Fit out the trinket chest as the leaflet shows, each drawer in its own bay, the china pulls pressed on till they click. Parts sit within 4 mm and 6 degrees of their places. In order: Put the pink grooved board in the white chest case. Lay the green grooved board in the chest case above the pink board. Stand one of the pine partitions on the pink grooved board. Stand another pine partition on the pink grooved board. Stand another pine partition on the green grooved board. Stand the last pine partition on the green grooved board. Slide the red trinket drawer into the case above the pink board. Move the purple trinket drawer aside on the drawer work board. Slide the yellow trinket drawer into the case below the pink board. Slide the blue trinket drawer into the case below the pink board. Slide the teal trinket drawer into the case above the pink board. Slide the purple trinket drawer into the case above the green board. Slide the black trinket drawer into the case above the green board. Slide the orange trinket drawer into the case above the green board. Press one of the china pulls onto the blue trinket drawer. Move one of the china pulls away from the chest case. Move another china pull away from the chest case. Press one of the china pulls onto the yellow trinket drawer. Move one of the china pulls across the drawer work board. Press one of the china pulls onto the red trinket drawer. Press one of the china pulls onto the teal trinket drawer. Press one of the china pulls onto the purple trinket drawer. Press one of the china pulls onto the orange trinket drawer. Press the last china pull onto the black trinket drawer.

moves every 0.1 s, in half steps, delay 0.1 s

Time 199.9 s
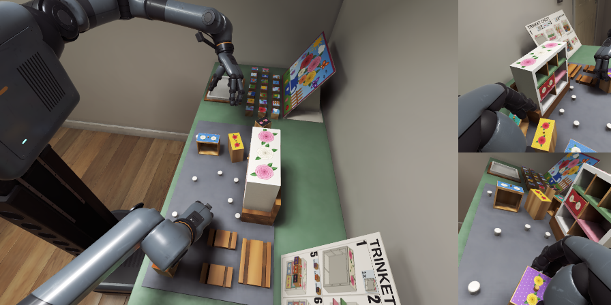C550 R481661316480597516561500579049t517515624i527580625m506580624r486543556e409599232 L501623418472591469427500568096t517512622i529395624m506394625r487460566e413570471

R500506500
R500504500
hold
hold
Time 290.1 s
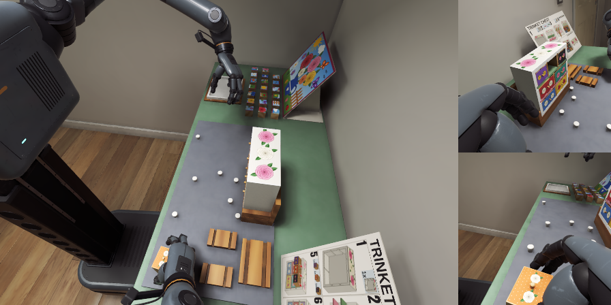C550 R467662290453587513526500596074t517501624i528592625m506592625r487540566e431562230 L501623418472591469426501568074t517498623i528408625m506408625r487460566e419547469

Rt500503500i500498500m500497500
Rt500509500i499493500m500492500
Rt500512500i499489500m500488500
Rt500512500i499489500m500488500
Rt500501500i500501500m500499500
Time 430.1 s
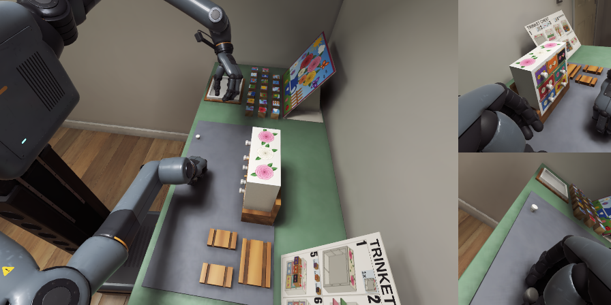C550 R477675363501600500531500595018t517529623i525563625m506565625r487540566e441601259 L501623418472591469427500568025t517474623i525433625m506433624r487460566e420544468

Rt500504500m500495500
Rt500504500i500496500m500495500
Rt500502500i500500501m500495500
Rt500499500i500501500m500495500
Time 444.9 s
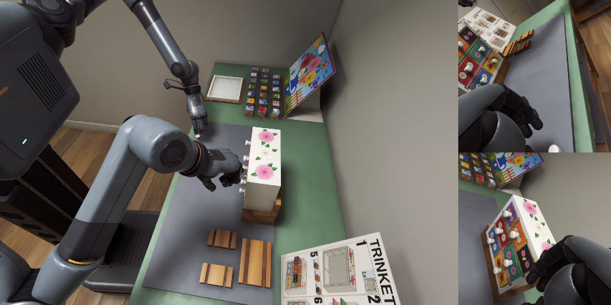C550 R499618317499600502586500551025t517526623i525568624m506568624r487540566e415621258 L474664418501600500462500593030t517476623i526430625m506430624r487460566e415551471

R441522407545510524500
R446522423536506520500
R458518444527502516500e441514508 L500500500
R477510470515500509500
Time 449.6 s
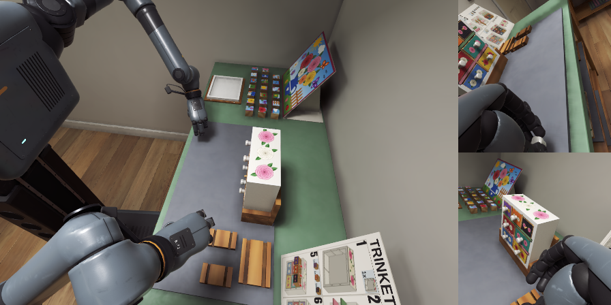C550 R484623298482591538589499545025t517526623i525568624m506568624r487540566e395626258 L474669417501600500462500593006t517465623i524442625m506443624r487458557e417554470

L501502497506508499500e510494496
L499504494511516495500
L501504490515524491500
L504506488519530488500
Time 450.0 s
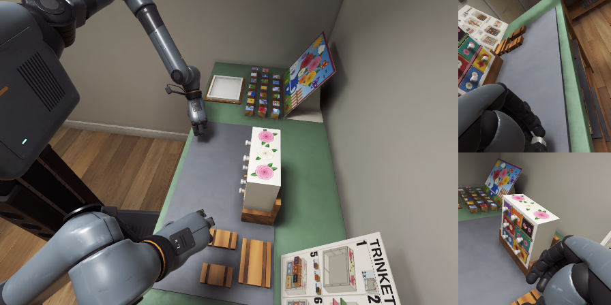C550 R484623298482591538589499545025t517526623i525568624m506568624r487540566e395626258 L474669417504600506470496595006t517465623i524442625m506443624r487458556e419553470

L513508483521530485500
L520508478521530485500
L526502474521530480500
L529500470521528477500
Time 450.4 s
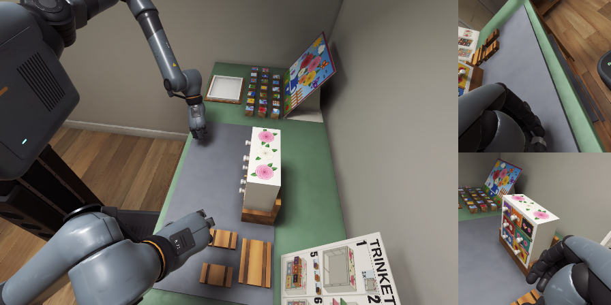C550 R484623298482591538589499545025t517526623i525568624m506568624r487540566e395626258 L478671413517597519492483598006t517465623i524442625m506443624r487458556e424556468

L532498464520526476500
L536494459516524473500
L539490453515522472500
L540486447516522469500
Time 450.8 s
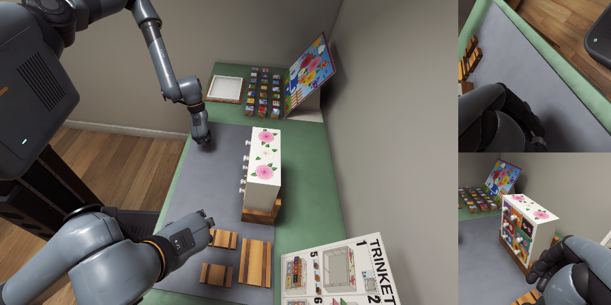C550 R484623298482591538589499545025t517526623i525568624m506568624r487540566e395626258 L486670405539588527505469595006t517465623i524442625m506443624r487458556e427564466

L541480442514522466500
L541476437511520465500
L538472432507518463500
L535470427505518462500
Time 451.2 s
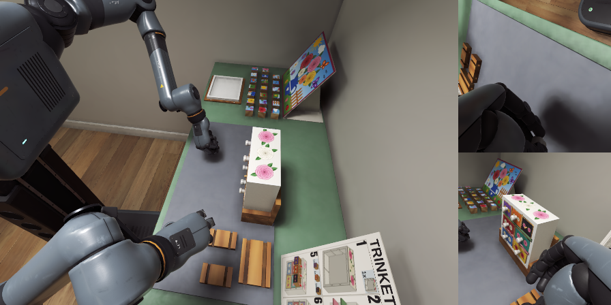C550 R484623298482591538589499545025t517526623i525568624m506568624r487540566e395626258 L496665392563573527510458590006t517465623i524442625m506443624r487458556e431574463

L533464423502516461500
L530460418501516460500
L525456414498516459500
L520450410494516457500
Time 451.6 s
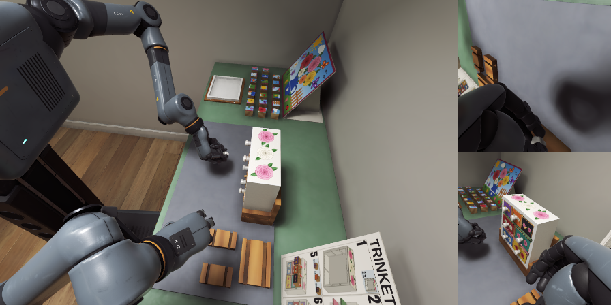C550 R484623298482591538589499545025t517526623i525568624m506568624r487540566e395626258 L503656374584550519508454588006t517465623i524442625m506443624r487458556e433585458

L514448412492516456500e506552468
L507446409488516458500
L504446411486516459500
L503450418486514459500
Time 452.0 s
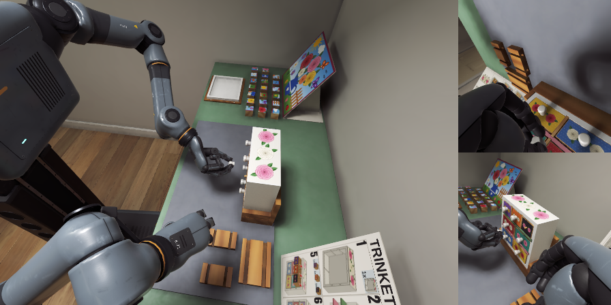C550 R484623298482591538589499545025t517526623i525568624m506568624r487540566e395626258 L506644353597522506504458591006t517465623i524442625m506443624r487458556e434597450

L510460433487512468500
L518472449491510477500
L522482470496506486500
L522492486499504494500
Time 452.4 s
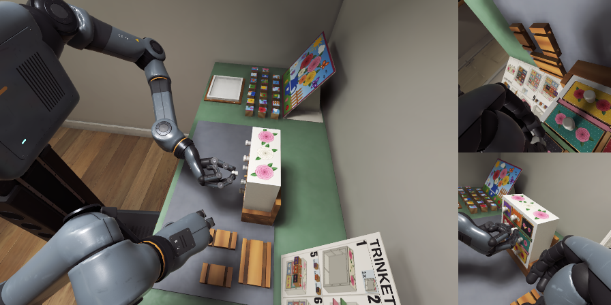C550 R484623298482591538589499545025t517526623i525568624m506568624r487540566e395626258 L509635340600501497503465594006t517465623i524442625m506443624r487458556e435604443

L514498496
hold
hold
L499498506499516503500
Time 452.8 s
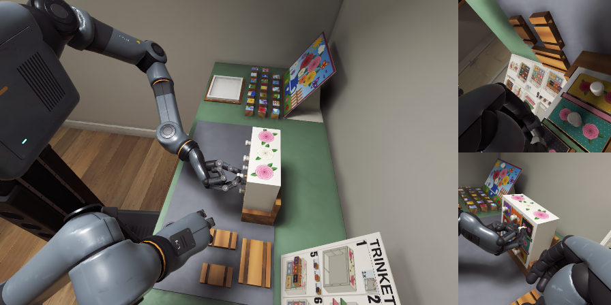C550 R484623298482591538589499545025t517526623i525568624m506568624r487540566e395626258 L512635339600500496504465594006t517465623i524442625m506443624r487458556e436604443

L499496510500528507500
L504498510500522507500
L505500504
L507500500
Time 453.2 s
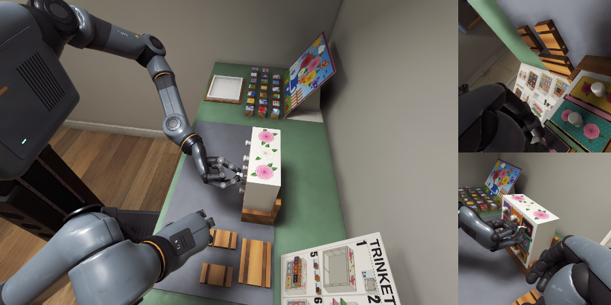C550 R484623298482591538589499545025t517526623i525568624m506568624r487540566e395626258 L512634340598504482518466592006t517465623i524442625m506443624r487458556e435601447

L505498497
L505498497
L504500500
hold
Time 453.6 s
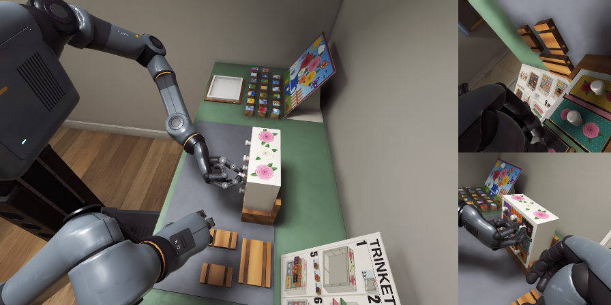C550 R484623298482591538589499545025t517526623i525568624m506568624r487540566e395626258 L513634339598504482519466592006t517465623i524442625m506443624r487458556e435601446

hold
L503502501
hold
L500500500
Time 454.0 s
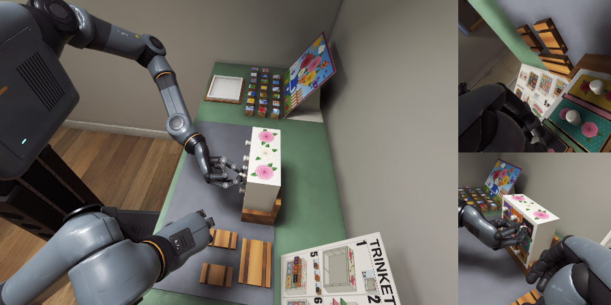C550 R484623298482591538589499545025t517526623i525568624m506568624r487540566e395626258 L513634339598504482518466592006t517465623i524442625m506443624r487458556e435601446

L496498500
L491500501e505490504
L489500502e503490505
L489498502e499496506
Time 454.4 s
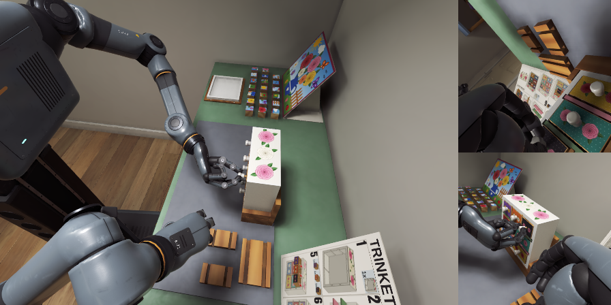C550 R484623298482591538589499545025t517526623i525568624m506568624r487540566e395626258 L512634340598504482518466592006t517465623i524442625m506443624r487458556e435600447

L491500501e498500504
Le498500501
hold
hold
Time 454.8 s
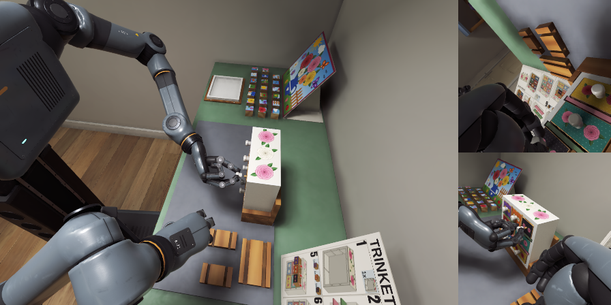C550 R484623298482591538589499545025t517526623i525568624m506568624r487540566e395626258 L511634340598504482518466592006t517465623i524442625m506443624r487458556e435599448

L502500499501502502500
L504500500
L504500500501502502500
L506498499
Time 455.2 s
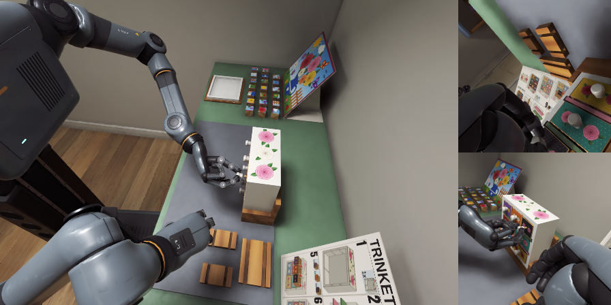C550 R484623298482591538589499545025t517526623i525568624m506568624r487540566e395626258 L512635340598505480520465592006t517465623i524442625m506443624r487458556e436599448

L507498500
L506498501
L502498499
L501498497t503470486i498519491r500499500
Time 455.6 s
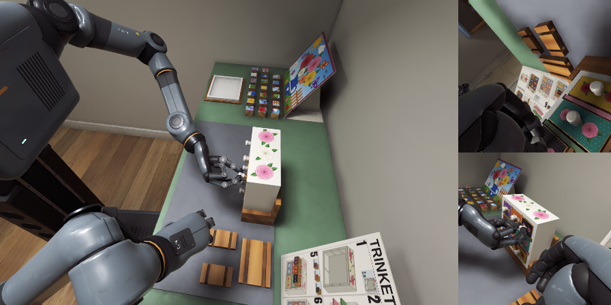C550 R484623298482591538589499545025t517526623i525568624m506568624r487540566e395626258 L513634340598505480520465592006t517465623i524442625m506443624r487458556e436598447

L500500496
L498502497
L499504498
L500504500
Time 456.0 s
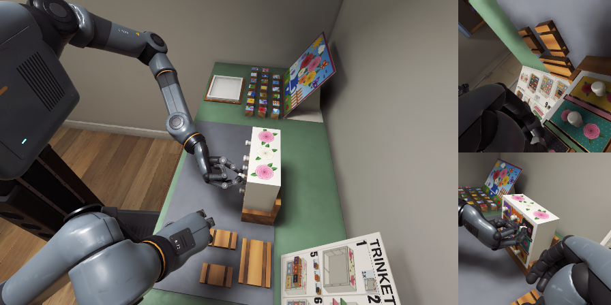C550 R484623298482591538589499545025t517526623i525568624m506568624r487540566e395626258 L513635339598505480520465592006t516465623i524443624m506443624r486457556e437599447

L500502504
hold
L500500504
L500498504
